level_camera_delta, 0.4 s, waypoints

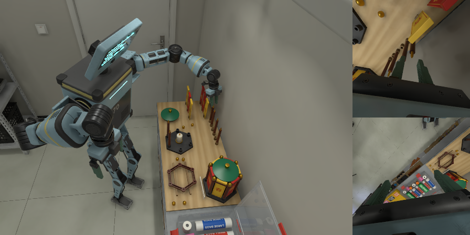R -200 680 438, 0 100 0, 39 0 92, 110. L 316 1065 1189, 15 97 -21, 80 0 59, 31. Base. Camera 1273, 3 72 70, 100 -4 0

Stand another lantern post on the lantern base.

R500500500 L501560500500500500500 B500500500
